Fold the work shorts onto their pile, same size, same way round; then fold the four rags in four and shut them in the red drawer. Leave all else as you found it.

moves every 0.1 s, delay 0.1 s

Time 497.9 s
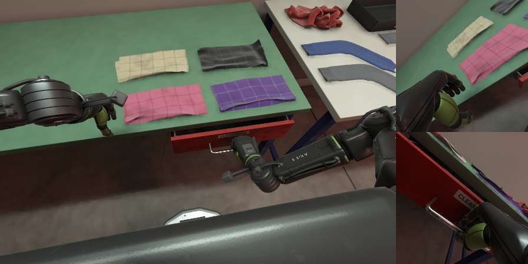C560 R538671326495595530483469594000t516539624i522552626m504549625r488551622l472555609e602584299 L439614321502599490517490402046t515484624i521423625m504423625r487422622l473420609e375548267 E490560

R504498476e508508485
R505498476
R505498476
R505499476
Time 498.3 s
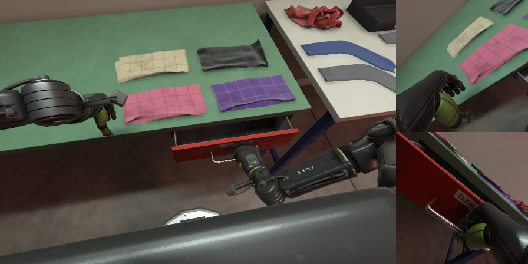C560 R539671317495595530483469594000t516539624i522552626m504549625r488551622l472555609e604587294 L439614321502599490517490402046t515484624i521423625m504423625r487422622l473420609e375548267 E490560

R505499476
R505499476
R505499476
R505499475
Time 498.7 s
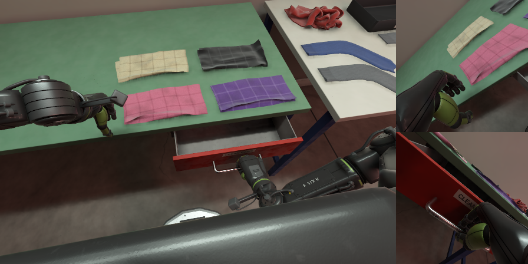C560 R540671309495595531483469593000t516539624i522552626m504549625r488551622l472555609e606589291 L439614321502599490517490402046t515484624i521423625m504423625r487422622l473420609e375548267 E490560

R505499476e506507485
R505499476t502525488i498483492m500498498r501493496
R505499476
R506499476
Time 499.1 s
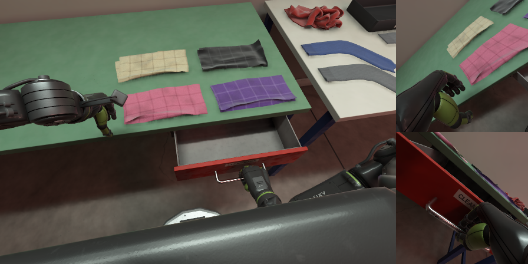C560 R542671298495595530482469593000t515539624i520551625m504549624r488551622l472555609e608592285 L439614321502599490517490402046t515484624i521423625m504423625r487422622l473420609e375548267 E490560

R506499476500502501500
R506499476
R505499480
R504499486
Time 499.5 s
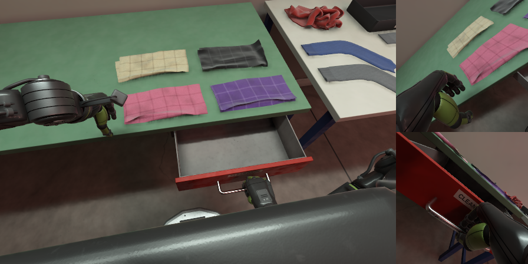C560 R544671289495595530483469594000t515539623i519551625m504549624r488551622l472555609e608595281 L439614321502599490517490402046t515484624i521423625m504423625r487422622l473420609e375548267 E490560

R503499492
Rt502525489i500484493m500498500
hold
hold
R502499497t502523490i499485493m500499499
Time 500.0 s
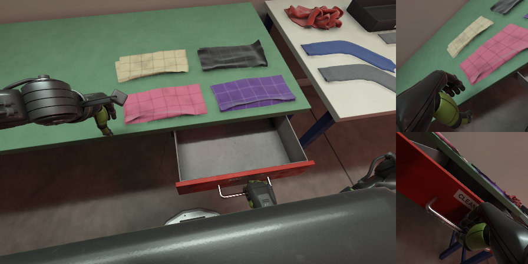C560 R544671288495595530483469594000t515539623i521551625m504549625r488551622l472555609e608595281 L439614321502599490517490402046t515484624i521423625m504423625r487422622l473420609e375548267 E490560

R502499495t502521492i498486494
R503499492t501519493i498488495m500501500
R503499491t501517493
R503499490t501517494r501494496
